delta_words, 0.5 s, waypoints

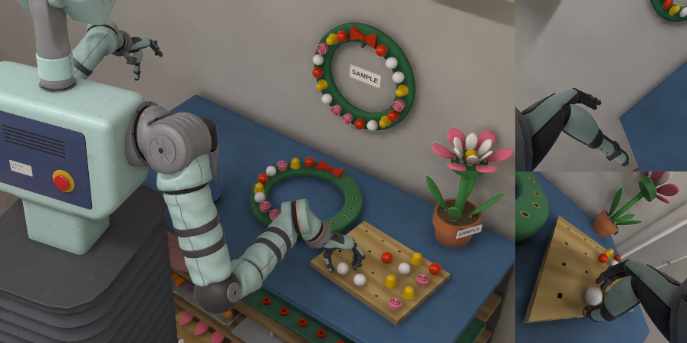R 202 1293 1248, 12 99 -8, 98 -11 14, 41, tips 12 12 105, 20 66 106, 5 65 105. L -293 1051 1757, 14 97 22, -53 26 -81, 81, tips 13 10 103, 18 -89 104, 3 -90 105. Base. Camera 2021, 0 63 78, 100 0 0

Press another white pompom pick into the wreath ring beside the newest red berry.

R down 3 close 17t500508500i500489500m500490500 L right 0 B500500500
